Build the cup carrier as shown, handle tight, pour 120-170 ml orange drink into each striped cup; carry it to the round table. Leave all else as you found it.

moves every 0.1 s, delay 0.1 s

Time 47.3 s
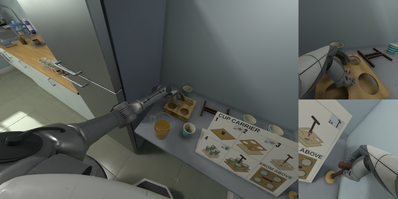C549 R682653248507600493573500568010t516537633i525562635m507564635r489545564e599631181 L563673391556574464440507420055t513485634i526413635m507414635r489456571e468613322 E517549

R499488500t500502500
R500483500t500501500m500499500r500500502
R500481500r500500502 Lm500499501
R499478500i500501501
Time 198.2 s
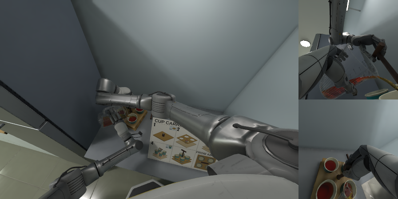C550 R459656383500600500581500559008t516536635i525556635m507563637r489572632e516599325 L445662355448514584521598497104t509510633i525387633m507389636r489388631e423637255 E483549

Lt502450502
L501498498500500501500t502450502
L500498498500500499500t502450502
L497501497502500493500t502450502
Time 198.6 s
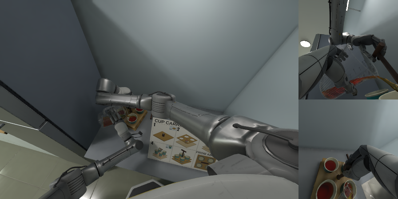C550 R459656383500600500581500559008t516536635i525556635m507563637r489572632e516599325 L445662355448514584521598497104t509510633i525387633m507389636r489388631e423637255 E483549

L495503497504500488500t502450502
L495504497506500485500t502450502e506500502
L496503497505500487500t502450502
L498500498502500493500t502450502
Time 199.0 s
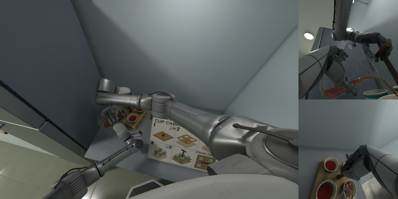C550 R459656383500600500581500559008t516536635i525556635m507563637r489572632e516599325 L443664354450518585536593502104t509510633i525387633m507389636r489388631e424638254 E483549

Lt502450502
Lt502450502
Lt502450502
Lt502450502
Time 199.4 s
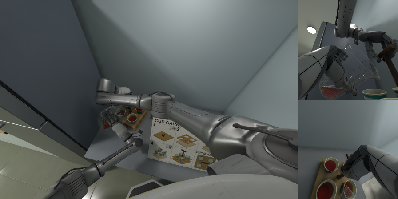C550 R459656383500600500581500559008t516536635i525556635m507563637r489572632e516599325 L442664354452519585542591503104t509510633i525387633m507389636r489388631e424638254 E483549

Lt502450502
Lt502450502
Lt502450502
Lt502450502
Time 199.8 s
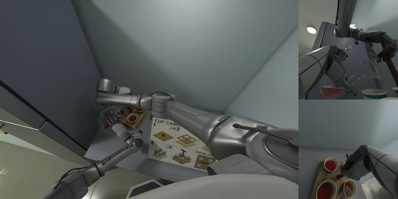C550 R459656383500600500581500559008t516536635i525556635m507563637r489572632e516599325 L442664354452519585542591503104t509510633i525387633m507389636r489388631e424638254 E483549

Lt502450502
Lt502450502
Lt502450502
Lt502450502
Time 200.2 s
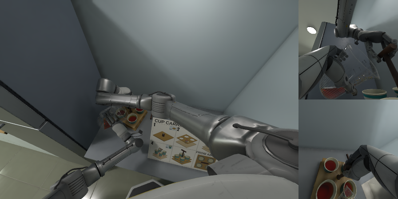C550 R459656383500600500581500559008t516536635i525556635m507563637r489572632e516599325 L442664354452519585542591503104t509510633i525387633m507389636r489388631e424638254 E483549

Lt502450502
Lt502450502
Lt502450502
Lt502450502
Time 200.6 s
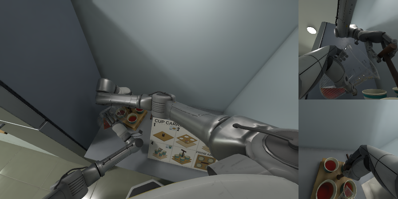C550 R459656383500600500581500559008t516536635i525556635m507563637r489572632e516599325 L442664354452519585542591503104t509510633i525387633m507389636r489388631e424638254 E483549

Lt502450502
Lt502450502
Lt502450502
Lt502450502
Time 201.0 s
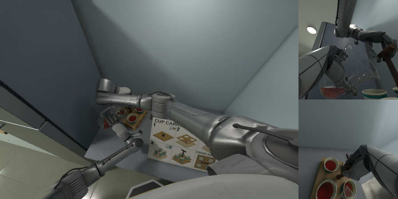C550 R459656383500600500581500559008t516536635i525556635m507563637r489572632e516599325 L442664354452519585542591503104t509510633i525387633m507389636r489388631e424638254 E483549

Lt502450502
Lt502450502
Lt502450502
Lt502450502
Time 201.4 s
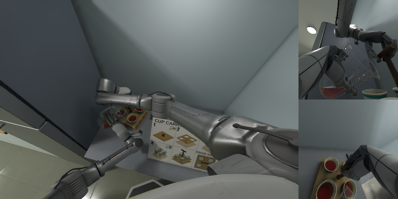C550 R459656383500600500581500559008t516536635i525556635m507563637r489572632e516599325 L442664354452519585542591503104t509510633i525387633m507389636r489388631e424638254 E483549

Lt502450502
Lt502450502
L500498498501500499500t502450502
L497497497503500494500t502450502
